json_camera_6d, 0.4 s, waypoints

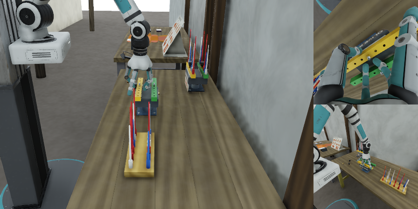R -77 -84 1218, -4 88 47, 100 3 2, 41, tips 0 -28 147, 110 -36 132, 17 23 147, -17 23 147, -112 -37 129. Base. Camera 561, 2 -91 -42
{"arm": {"position": [-0.077, -0.084, 1.218], "rotation": [-0.002, -0.466, 0.885, 0.999, 0.033, 0.020], "gripper": 0.041, "thumb": [0.000, -0.028, 0.147], "index": [0.110, -0.036, 0.132], "middle": [0.017, 0.023, 0.147], "ring": [-0.017, 0.023, 0.147], "little": [-0.112, -0.037, 0.129]}, "base": [0.000, 0.000, 0.000]}

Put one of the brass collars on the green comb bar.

{"arm": {"position": [-0.062, -0.128, 1.238], "rotation": [-0.003, -0.467, 0.884, 0.999, 0.031, 0.020], "gripper": 0.041, "thumb": [0.000, -0.028, 0.147], "index": [0.113, -0.037, 0.129], "middle": [0.017, 0.024, 0.146], "ring": [-0.017, 0.023, 0.147], "little": [-0.112, -0.036, 0.130]}, "base": [0.000, 0.000, 0.000]}
